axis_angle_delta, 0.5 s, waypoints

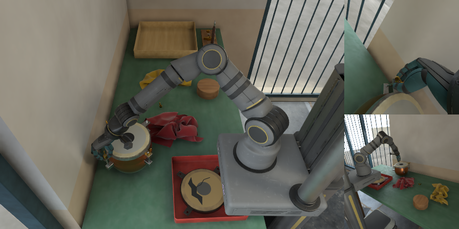R 596 -9 160, 0 -2 -100, 98 21 0, 16, tips 13 25 105, 18 53 105, 3 53 105. Base. Camera 339 523 945, 1 -69 -73, -100 -1 0

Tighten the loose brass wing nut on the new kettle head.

position: 0.5 -0.1 0.5; rotation: 0.14 -0.05 -0.99 62.2; gripper: 1.6; thumb: -0.1 0.0 0.0; index: 0.0 -0.1 0.0; middle: 0.0 0.0 0.0
base: 0.0 0.0 0.0
